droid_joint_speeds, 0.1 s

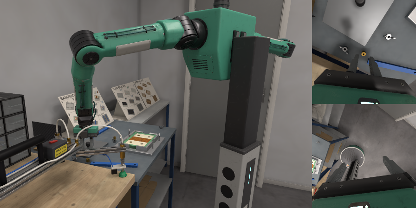R joints 110 111 -97 137 -86 103 -133, 284 -487 462, 0 0 -100, -35 -94 0, 110. L joints 55 75 -106 91 -103 42 -16, 396 552 65, -1 -1 -100, -63 -78 1, 31. Torso joints 920. Base. Camera -576 971 550, 72 -65 -24, -66 -75 2

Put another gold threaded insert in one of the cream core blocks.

[0.00, 0.00, 0.00, 0.00, 0.00, 0.00, 0.00, 0.00, -0.15, -0.12, -0.03, -0.18, -0.06, -0.21, 0.03, 0.72, 0.000, 0.000, 0.000, 0.00]
